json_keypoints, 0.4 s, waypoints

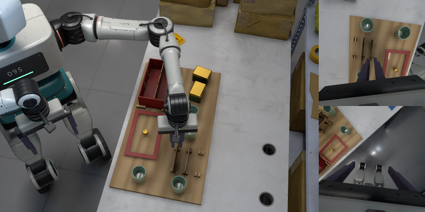R 373 17 261, 0 0 -100, 0 -100 0, 128. L 514 387 105, -1 0 -100, -45 -89 1, 16. Base. Camera 1016 66 1272, -48 25 -84, 50 87 -3
{"right": {"points": [372.8, 16.8, 381.0, 373.1, 90.9, 261.1, 372.9, -57.1, 260.8]}, "left": {"points": [515.0, 387.4, 224.5, 505.8, 371.0, 104.6, 521.9, 403.2, 104.4]}, "base": [0.0, 0.0, 0.000]}

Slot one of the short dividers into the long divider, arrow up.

{"right": {"points": [372.6, 16.7, 381.0, 372.8, 91.0, 261.2, 372.6, -57.0, 260.9]}, "left": {"points": [520.6, 384.6, 214.5, 508.4, 371.3, 94.5, 532.4, 398.1, 94.5]}, "base": [0.2, 0.1, 0.000]}
